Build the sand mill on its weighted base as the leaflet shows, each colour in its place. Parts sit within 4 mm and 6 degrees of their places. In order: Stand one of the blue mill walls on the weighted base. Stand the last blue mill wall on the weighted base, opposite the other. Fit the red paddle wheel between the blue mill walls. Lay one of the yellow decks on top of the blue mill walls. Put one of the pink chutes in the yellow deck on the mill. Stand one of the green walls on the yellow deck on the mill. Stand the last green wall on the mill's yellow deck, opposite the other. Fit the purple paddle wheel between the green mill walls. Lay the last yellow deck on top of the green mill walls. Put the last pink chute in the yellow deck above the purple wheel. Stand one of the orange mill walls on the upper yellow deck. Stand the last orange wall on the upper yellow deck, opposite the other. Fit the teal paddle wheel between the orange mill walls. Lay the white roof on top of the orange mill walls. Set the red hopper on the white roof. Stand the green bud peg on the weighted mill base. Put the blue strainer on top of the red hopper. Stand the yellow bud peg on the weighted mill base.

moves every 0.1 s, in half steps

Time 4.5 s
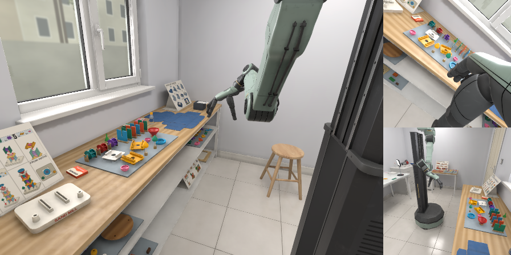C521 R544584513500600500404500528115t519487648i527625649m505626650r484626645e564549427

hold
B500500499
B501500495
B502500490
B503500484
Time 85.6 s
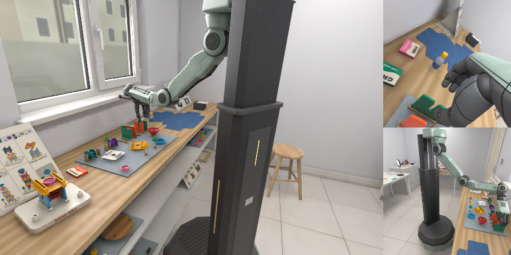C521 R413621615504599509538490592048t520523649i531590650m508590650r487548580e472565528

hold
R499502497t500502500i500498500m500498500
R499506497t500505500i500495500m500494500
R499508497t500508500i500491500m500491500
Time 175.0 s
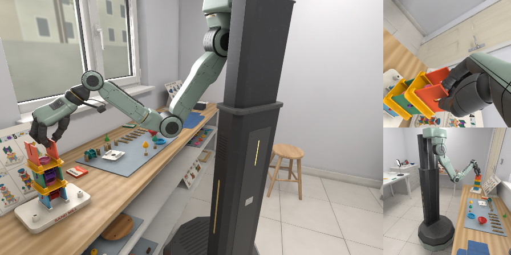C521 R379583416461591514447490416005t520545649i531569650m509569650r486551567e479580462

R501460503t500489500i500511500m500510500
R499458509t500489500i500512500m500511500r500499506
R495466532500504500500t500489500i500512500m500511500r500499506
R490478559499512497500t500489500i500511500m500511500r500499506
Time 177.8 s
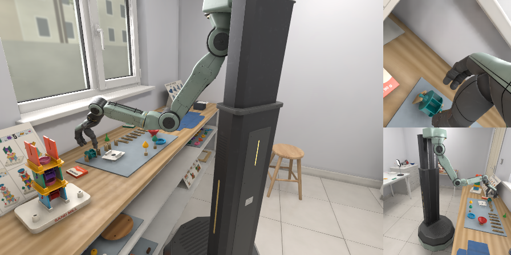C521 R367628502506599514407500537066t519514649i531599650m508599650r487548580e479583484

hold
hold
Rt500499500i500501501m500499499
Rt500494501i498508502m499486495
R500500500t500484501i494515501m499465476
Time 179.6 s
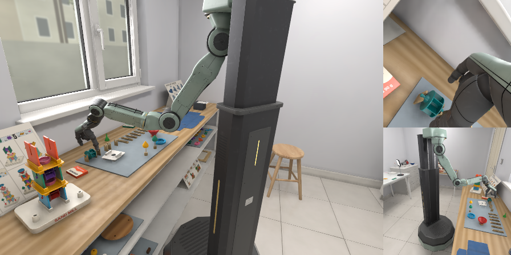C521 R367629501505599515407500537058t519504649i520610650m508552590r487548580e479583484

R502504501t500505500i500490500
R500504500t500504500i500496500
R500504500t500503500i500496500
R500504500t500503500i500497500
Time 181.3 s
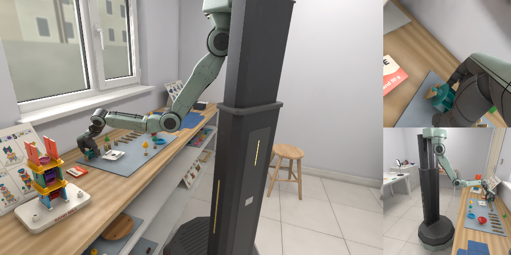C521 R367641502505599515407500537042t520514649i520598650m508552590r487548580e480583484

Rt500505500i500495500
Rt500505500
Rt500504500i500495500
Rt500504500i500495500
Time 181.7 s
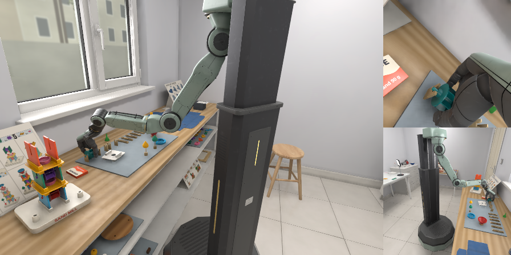C521 R367641502505599515407500537034t519519649i520593650m508552590r487548580e480583484

Rt500504500i500494500
Rt500504500i500494500
Rt500504500i500494500
Rt500504500i500494500
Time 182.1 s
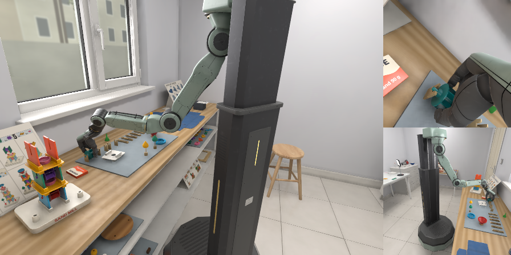C521 R367641502505599515407500537025t519524649i520586650m508552590r487548580e480583484

Rt500504500i500494500
Rt500504500i500494500
Rt500504500i501493500
Rt500504500i501493500
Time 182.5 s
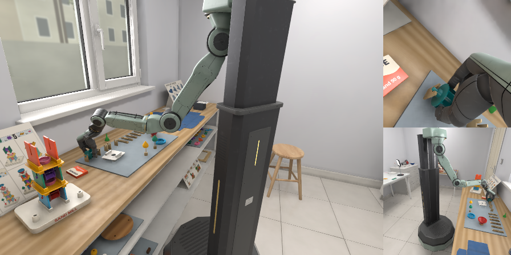C521 R367641502505599515407500537018t519528649i520579651m508552590r487548580e480583484

Rt500501500i500497499r500500499
Rt501506499i501493498m500500498r500500498
Ri501493498m500500496r500500496
R503494499t500509498i501491498
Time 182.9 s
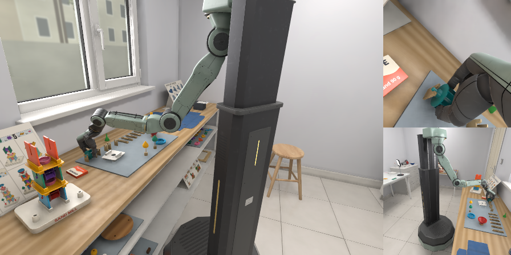C521 R367641502505599515407500537015t520530649i521577650m508552587r487548577e480583484

R501484498i501490498m500500496r500500496
R500470500t500509498i501489497m500500496r500500497
R500458500t501509498i502488497m500500496r500500497
R503442495t501511498i502488497m500500496r500501497
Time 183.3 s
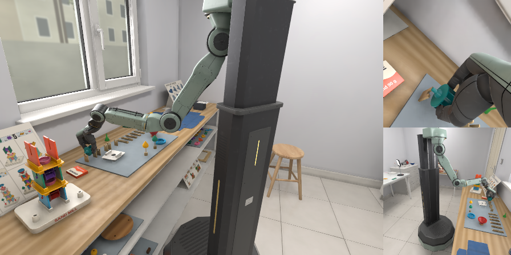C521 R368634501505599515407500537014t519530648i521576650m508553582r487549573e480583484

R507422488500502500500t501508499i501492498m500500496r500501497
R512410477500504500500t501507499i501493498m500500496r500501497
R515406463500504500500t501508499i501492498m500500497r500501497
R520410451500504500500t501510498i501491497m500501497r500501497
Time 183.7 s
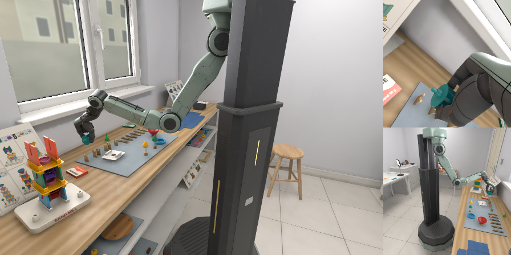C521 R370614495504599514408498539015t519530648i521576650m508553578r487550570e480583482

R522418439500506500500t501511498i501489497r500501498
R523426430502506501500t502512498i502488497r500501498
R520430423502506501500
R519436418502506501500
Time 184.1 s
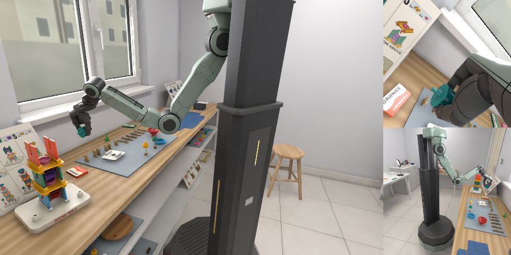C521 R375598480503599515410496543015t520531648i521576650m508554576r486551567e478582475

R518440415502504501500t501512497
R516444411501504503500
R515446409500504504500
R511448407501504505500
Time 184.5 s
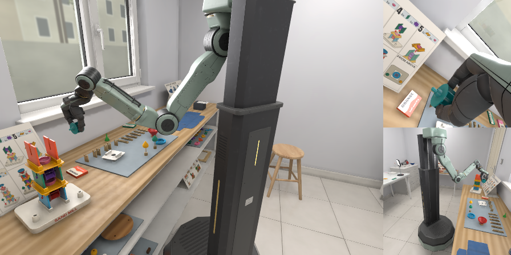C521 R379586460500599516412492546014t520531648i521576650m508554576r487551567e476579465

R508452405501502505500
R504454404500502504500
R501458405498504503500
R499460404499504502500
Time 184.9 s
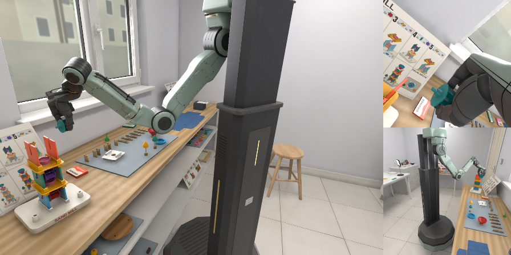C521 R379576439496599516413489548014t520531648i521576650m508554576r487551567e472573453

R496464402500504500500
R491470402499504497500
R484478402499506497500
R483494415500506496500
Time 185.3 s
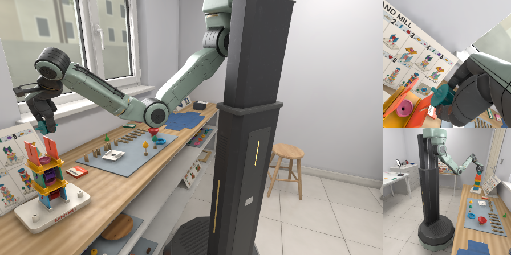C521 R376570417499599516415490552014t520531648i521576650m508554576r487551567e467561439

R484516437500506496500
R488530465500504496500
R494534487499502497500
R498526499
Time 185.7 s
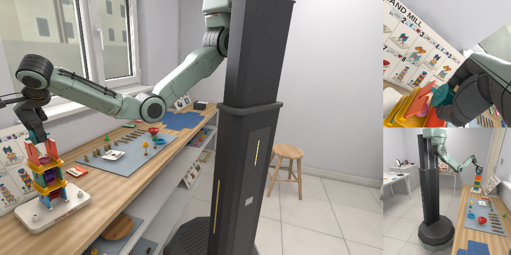C521 R374577410503598517416493555014t520531648i521576650m508554576r487551567e465555434

R502512501498500499500t500509498i501490497
R500502500t500505499i500493498
Rt500504500i500495499r500500501
Rm500500501r500500502
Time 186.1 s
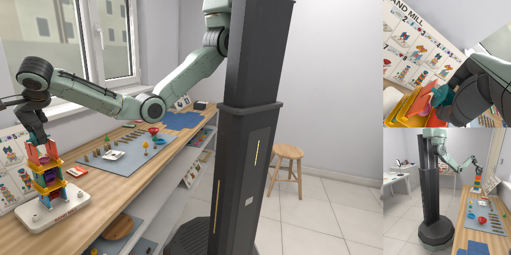C521 R374577410503599517416493555016t520530648i521576650m508554576r486551568e465555434

R501502503m500500502
R500504504
R497506505503502499500
R498506503
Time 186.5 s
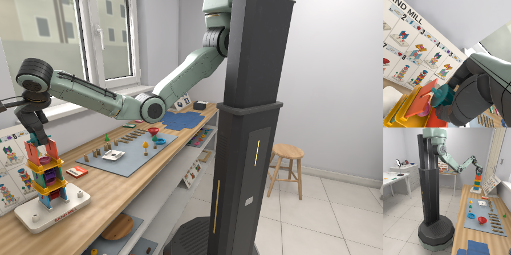C521 R374578411504598518417493555016t520530649i521576650m508554578r486551569e465555435

R500506500500500500500
R501510498
R500514500
R500518500
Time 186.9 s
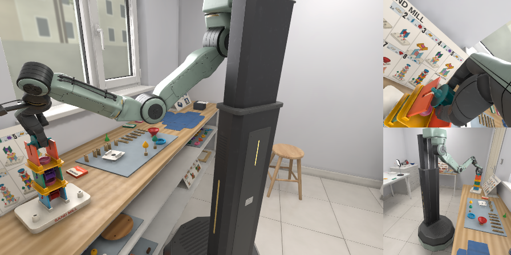C521 R374581411504598518417493555016t520530649i521576650m508554578r486551569e465556435

R500522500
R500522500
R502522501
R502522501
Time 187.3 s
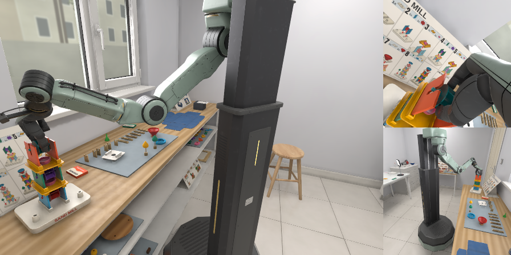C521 R374586411504598518417493555016t520530649i521576650m508554578r486551569e466557436

R500522500
R500522500
R500516500
R500506500
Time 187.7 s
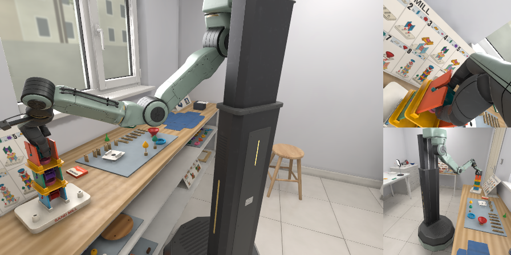C521 R374590411504598518417493555016t520530649i521576650m508554578r486551569e467559436

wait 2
Rt500503499i500497499
R500498500t501500500i500499500
Rt500499500i500501500
Rt500499500
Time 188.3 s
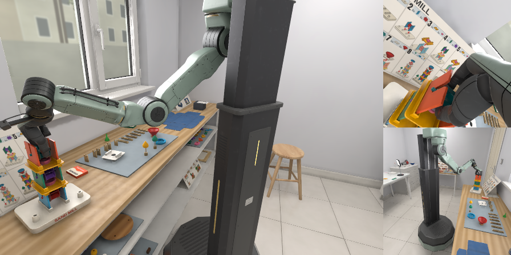C521 R374590411504598518417493555018t520528649i521577650m508554578r486551569e467559436

R502498501t500499500i500501500
Rt500499500i500502500
R500498500t500495500i499506500
Rt500491500i499513500m500500502r500498505
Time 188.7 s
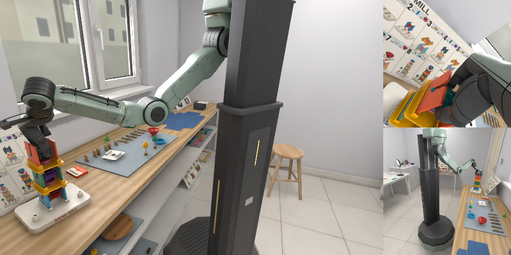C521 R374590411504598518417493555023t520525649i520581650m508554578r486551569e467559436

R500498500t500490500i499513500m500497505r500498508
R500496500t500490500i500512500m500499509r500498508
R500484500t500490500i500510500m500500508r500499505
R500470500t500489500i500510500m500501506r500499503
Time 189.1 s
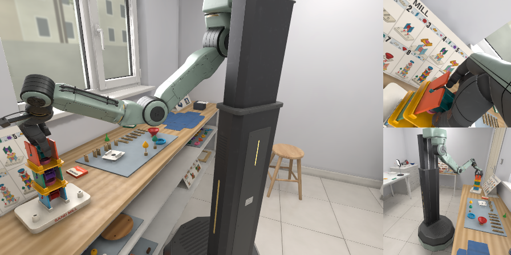C521 R374587411503598518417493555043t520513649i520597650m508552587r487548578e467558436

R502454501t500489500i500511500r500500502
R502446504t500489500i500511500
R499444513499498502500t500493500
R496450530t500497500
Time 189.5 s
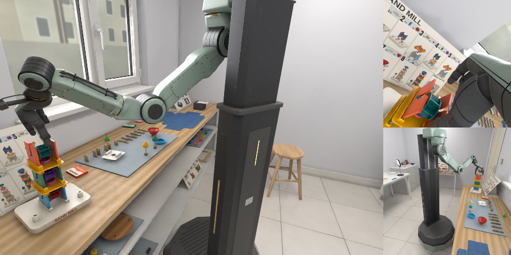C521 R374576413502599517416492554060t520501649i520609650m508552589r487549580e465556435

R495464560498496503500t500501500
R495478586498492503500
R501494600498492503500
R506506604498492503500
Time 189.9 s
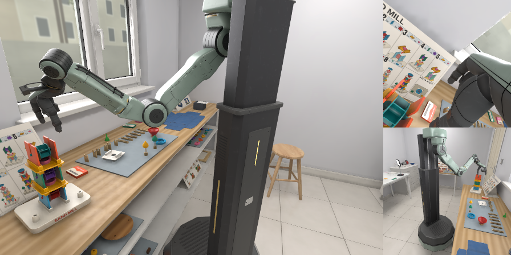C521 R373572432498599515414491550059t520502649i520610650m508552589r487549580e465563445

R509516603497494501500
R510522601498494499500
R512528600497494498500
R516532598496494500500
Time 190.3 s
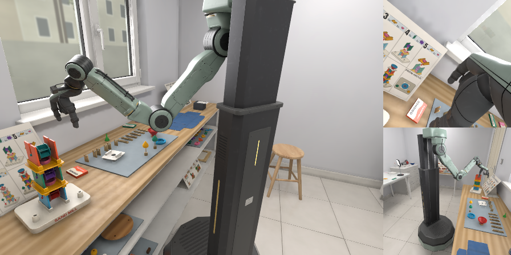C521 R376577454498599512411493545059t520502649i520610650m508552589r487549580e470573459

R519536597496494500500
R521540594497492498500
R523542590495492497500
R524546589495492497500
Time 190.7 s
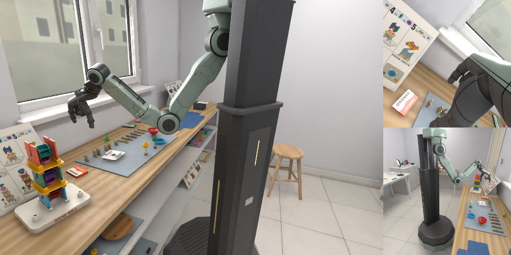C521 R381586474499600508408496540059t520502649i520610650m508552589r487549580e478581472

R525550587495492497500
R529554585497492498500
R531558581496494500500
R529564576496494500500
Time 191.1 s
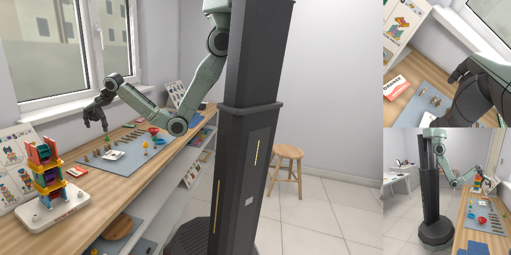C521 R387599493500600504406498535059t520502649i520610650m508552589r487549580e488587482

R530568571496492500500
R530574567496492500500
R529580557497494501500
R527586549497494501500
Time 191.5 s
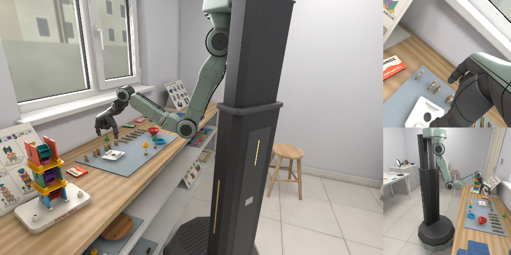C521 R393616506500600501404500529059t520502649i520610650m508552589r487549580e500592488

R522588534497496501500
R514586523
R507568511500498500500
R503544502
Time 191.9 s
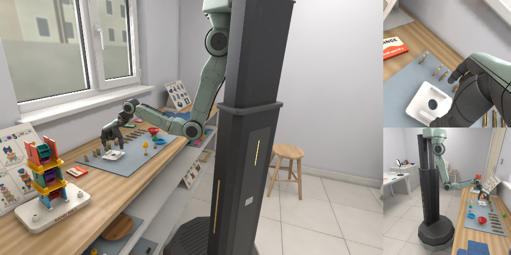C521 R396633510500600499404501527059t520502649i520610650m508552589r487549580e508594488

R501520498
R498506499
hold
R500500500
hold
Rt500499500i501503500m499500505
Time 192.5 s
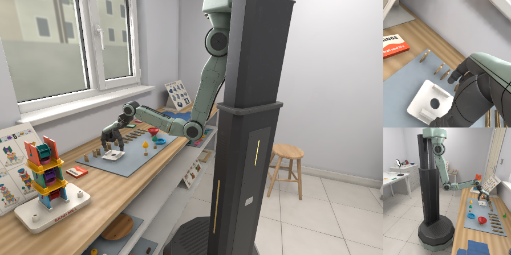C521 R396634510500600500404500527059t520502649i520610650m508552589r487549580e509594488

Rt500494500i505508500m498502524
Rt500489499i507512499m498526549
Rt500487499i508512499m500564553
Rt500490499i507508499m502562534
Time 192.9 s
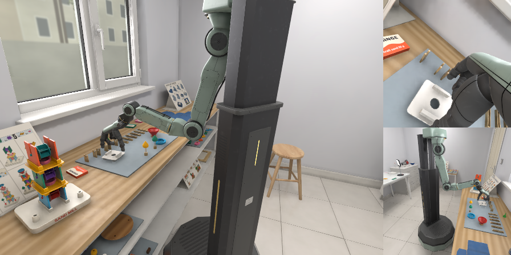C521 R396634510500600500404500527088t519492648i527622650m506577639r487549580e509594488

Rm502547510
Rm501521500
hold
hold
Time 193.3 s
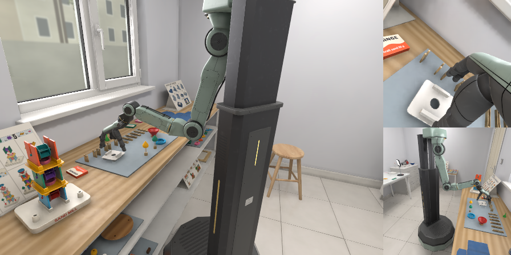C521 R396634510500600500404500527115t520487647i531626649m508625650r487549580e509594488

hold
R500504500t500507501i500498500m500498500
R500508500t500510501i500495501m500494500
R499510497t500512501i500492500m500491500
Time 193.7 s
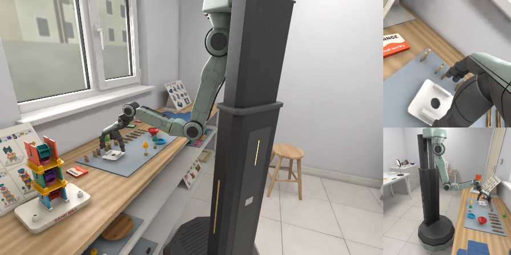C521 R396635510500600500404500527108t520495648i531622650m508622650r487549580e509594488

R499512497t500506500i500491500m500490500
R500518500t500506500i500490500m500489500
R500524500i500495500m500495500
R500526500i500499500m500499500
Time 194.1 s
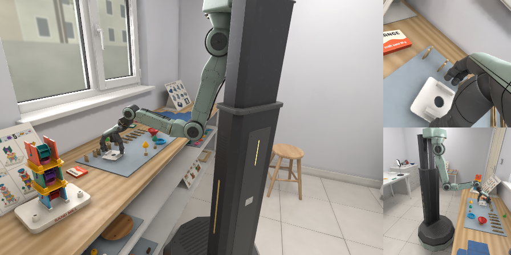C521 R396640510500600500404500527090t520502648i531611650m508611650r487549580e509594488

R500524500i500498500m500498500
R502516501m500498500
Ri500498500
hold
hold
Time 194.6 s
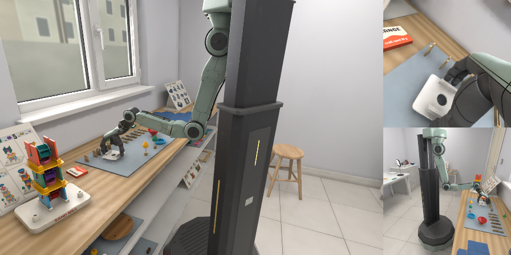C521 R396643510500600500404500527088t520502648i531609650m508610650r487549580e510595488

Rt500505500i500496500m500496500
Rt500506500i500494500m500495500
Rt500506500m500495500
Rt500506500i500495500m500495500
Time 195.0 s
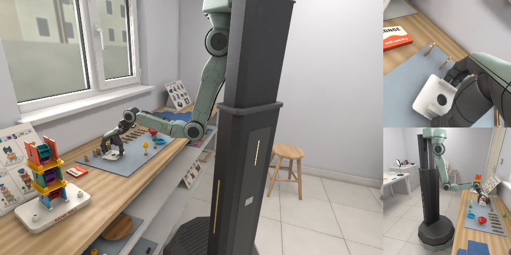C521 R396643510500600500404500527077t520508648i531604650m508605650r487549580e510595488

Rt500505500i500494500m500495500
Rt500505500m500495500
Rt499500500i500495500m500495500
Rt500503500i500499500m500499500
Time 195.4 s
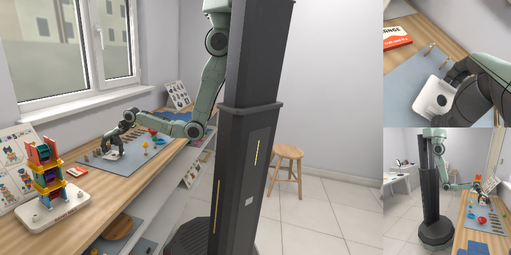C521 R396642510500600500404500527072t519509648i531600650m508601650r487549580e510595488

Rt500508500i500498500m500498500r500500498
Rt501514500i500496500m500496499r500500496
R500494500
R500480500t501513500i499494500m500493499r500500496
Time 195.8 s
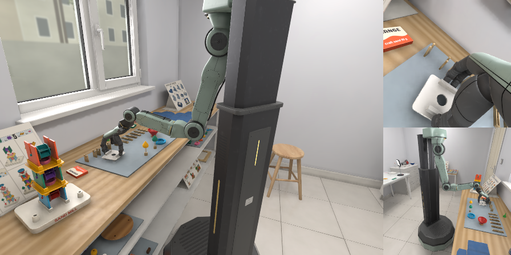C521 R396642510500600500404500527070t520512649i531600650m508603650r487549576e510595488

R498458496r500500497
R498434492500496500500r500500497
R496416484500488500500r500501497
R492408470500480500500
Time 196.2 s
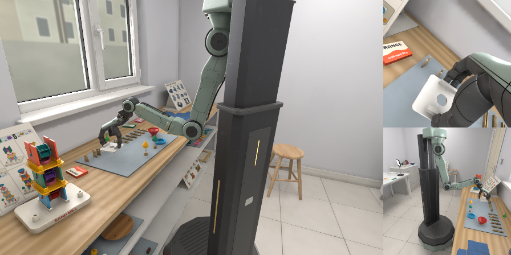C521 R395626507499600500402499521070t520512649i530600650m508602650r487549572e508594488

R490406459500474500500r500501497
R490408447501472498500
R486412438499470497500t501512499r500501497
R484420432498468499500
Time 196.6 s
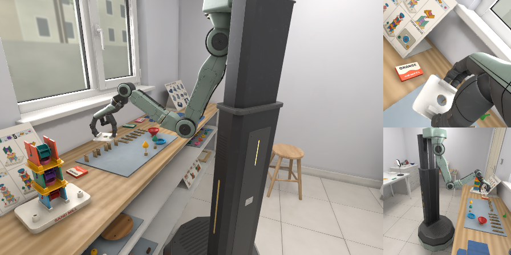C521 R393607495500600500400500500070t520512649i530600650m508602650r487550569e499592488

R483426427498466499500
R483430423498464499500r500501499
R482432417498464499500
R481436414500462500500
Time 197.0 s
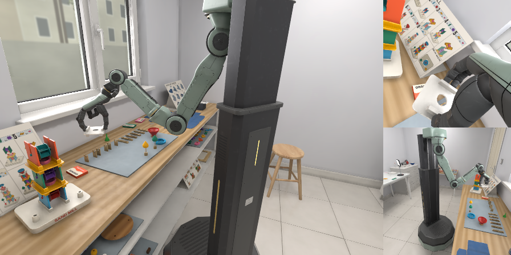C521 R389592478500600500404500473070t520512649i530600650m508602650r486551567e487587487

R481442412500462500500
R481446412498464499500
R482448410498464499500
R481452407498464499500
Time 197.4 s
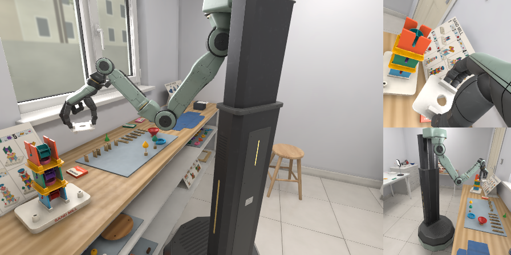C521 R385580458500600501415500447070t520512649i530600650m508602650r486552567e475580482

R479454406498466499500
R479458406497466501500
R480462404499468502500
R479466402499470502500
